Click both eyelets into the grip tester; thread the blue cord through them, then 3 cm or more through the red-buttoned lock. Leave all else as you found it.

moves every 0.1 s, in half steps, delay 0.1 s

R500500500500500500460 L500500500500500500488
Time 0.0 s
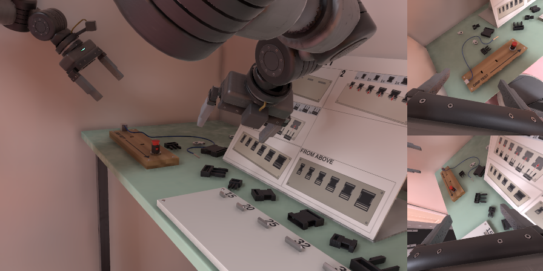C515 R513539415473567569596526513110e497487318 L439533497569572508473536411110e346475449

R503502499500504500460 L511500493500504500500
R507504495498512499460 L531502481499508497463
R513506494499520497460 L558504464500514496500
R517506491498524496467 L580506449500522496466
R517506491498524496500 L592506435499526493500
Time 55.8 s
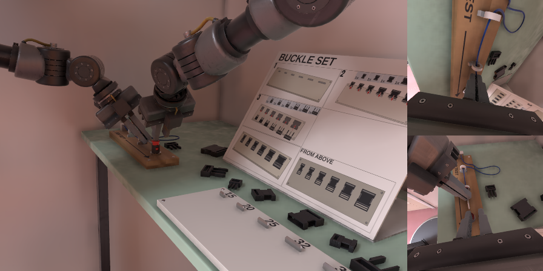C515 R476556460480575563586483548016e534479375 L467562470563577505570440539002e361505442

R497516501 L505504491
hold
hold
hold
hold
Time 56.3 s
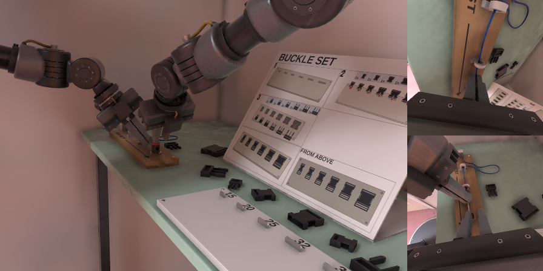C515 R475557460480575563586483547015e534480375 L468563469564577505570440539002e362505441

hold
hold
hold
R499512502 L501500503
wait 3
L505502496
L509502489
L510500483
L510500483
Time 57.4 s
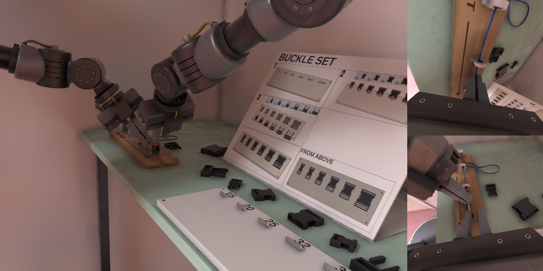C515 R475557460480575563586483547015e534480375 L469563468564577505570440539002e362505440

L509500484
L509502484
L510502483
L509502484
L507500492
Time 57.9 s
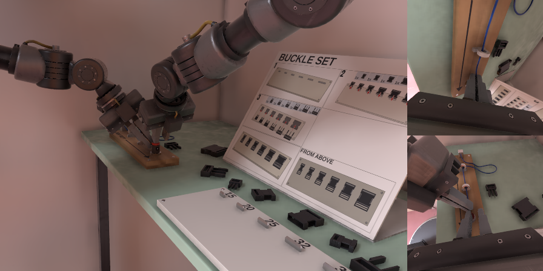C515 R475557460480575563586483547015e534480375 L471563463564577505570440539002e364504438

hold
L500500500
hold
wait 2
R499500502
R498490499
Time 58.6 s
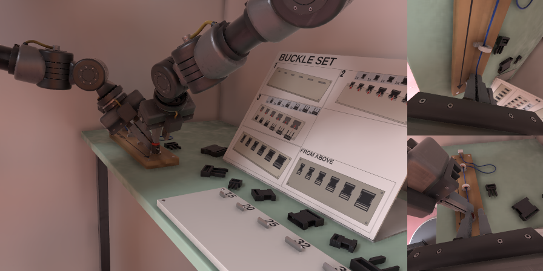C515 R475557460480575563586483547015e534480375 L472563462564577505570440539002e364504438

R499482490
R500484479
R503492470
R503504470
R502516480
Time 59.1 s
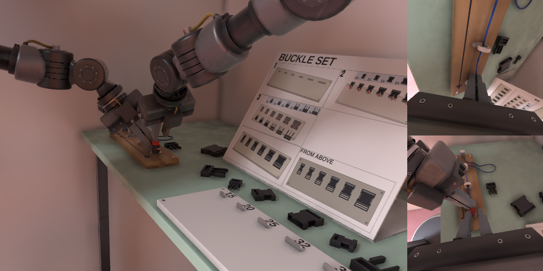C515 R476554455480576563586483548016e535478373 L472562462564577505569439539002e364504438

R499526493
R500530500
R500530500 L500504500500500500511
R500528500
R500524500
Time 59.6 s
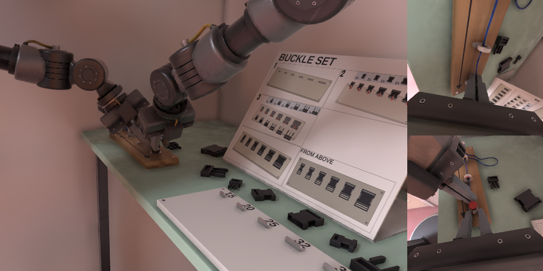C515 R476560454480575563586483548016e533479371 L472562462564577505569439539005e364504438

R500514500
R500506500
hold
hold
R500500500500500500484
hold
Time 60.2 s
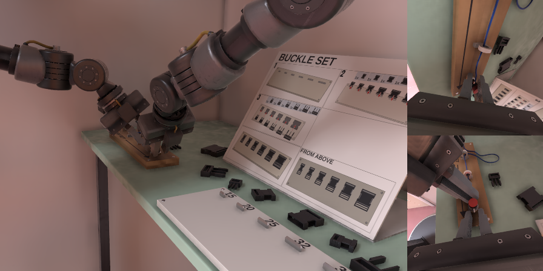C515 R476563454480575563586483548016e532480372 L472563462564577505570440539013e364504438

hold
hold
hold
hold
L491490500
L487480499
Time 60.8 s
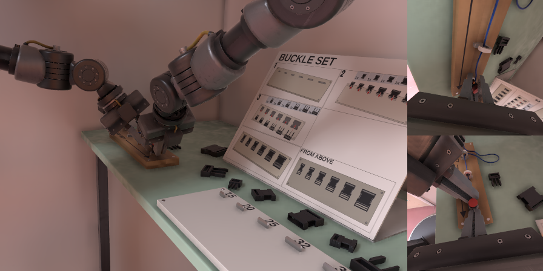C515 R476563454480575563586483548003e532480372 L472563462564577505570439539013e364504438

L492474493
L504472489
L518472485e514498487
L526476483e523496488
L530480483e526496494
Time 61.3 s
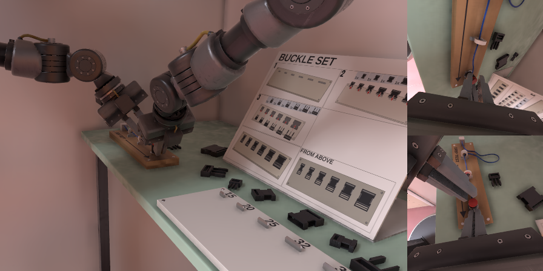C515 R476563454480575563586483548003e532480372 L471557460564577505570440539013e363505436

L524488486e520496509
L516500493e511498518
L505512499e504498521
L500520500499500502500
L498520499
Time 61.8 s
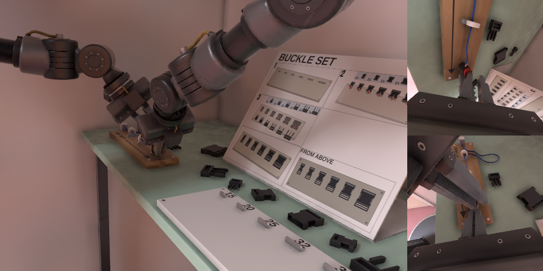C515 R476563454480575563586483548003e532480372 L477555458564577505570440539013e366504438

L498516499
hold
hold
R505500491
R510500483
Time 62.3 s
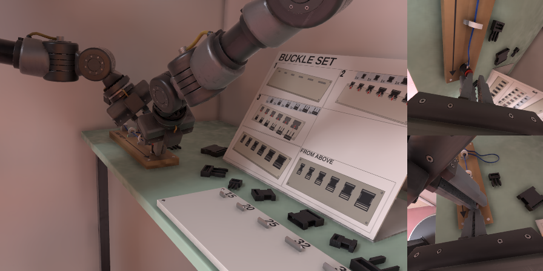C515 R476563454480575563586483548003e532480372 L477556457564577505570440539013e366504438

R516500472
R520500465
R524502458
R526502455
R526502455
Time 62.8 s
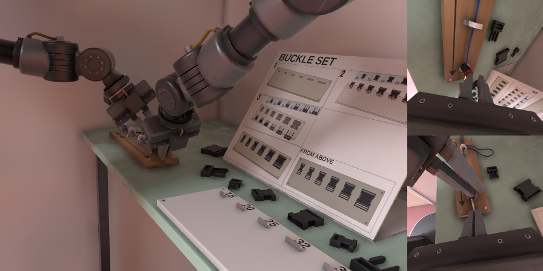C515 R480563446480575563586483548003e534476367 L477556457564577505570440539012e366504438

R525502457
R521502464
R518500473
R510500483
hold
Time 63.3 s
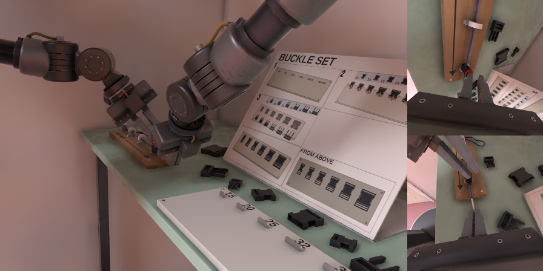C515 R485563437480575563586483548003e537471362 L477556457564577505570440539012e366504438

hold
hold
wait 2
R501502503
hold
hold
